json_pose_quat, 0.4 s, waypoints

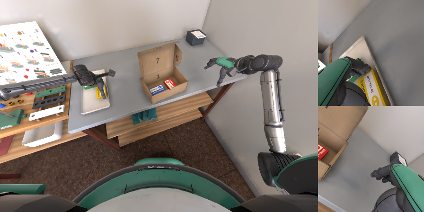R 546 -279 923, 21 7 -97, 90 37 22, 96, tips 15 -12 123, 21 103 125, 4 106 126, -12 107 121, -28 103 103. L 528 329 828, -3 7 -100, -93 -37 0, 96, tips 15 10 124, 22 -104 125, 4 -104 126, -13 -105 122, -28 -103 103. Base. Head 0 52. Camera 117 0 1305, 53 0 -85, 0 -100 0
{"right": {"position": [0.546, -0.279, 0.923], "rotation": [0.068, 0.555, 0.824, 0.091], "gripper": 0.096, "thumb": [0.015, -0.012, 0.123], "index": [0.021, 0.103, 0.125], "middle": [0.004, 0.106, 0.126], "ring": [-0.012, 0.107, 0.121], "little": [-0.028, 0.103, 0.103]}, "left": {"position": [0.528, 0.329, 0.828], "rotation": [0.022, -0.828, 0.560, 0.033], "gripper": 0.096, "thumb": [0.015, 0.010, 0.124], "index": [0.022, -0.104, 0.125], "middle": [0.004, -0.104, 0.126], "ring": [-0.013, -0.105, 0.122], "little": [-0.028, -0.103, 0.103]}, "base": [0.000, 0.000, 0.000], "head": [-0.001, 0.907]}

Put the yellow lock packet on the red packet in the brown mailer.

{"right": {"index": [0.021, 0.105, 0.124], "middle": [0.004, 0.107, 0.126], "ring": [-0.013, 0.106, 0.122], "little": [-0.028, 0.105, 0.102]}, "left": {"position": [0.528, 0.329, 0.823], "rotation": [0.002, -0.829, 0.560, 0.005], "ring": [-0.012, -0.105, 0.122]}, "base": [0.000, -0.001, 0.000], "head": [-0.003, 0.905]}
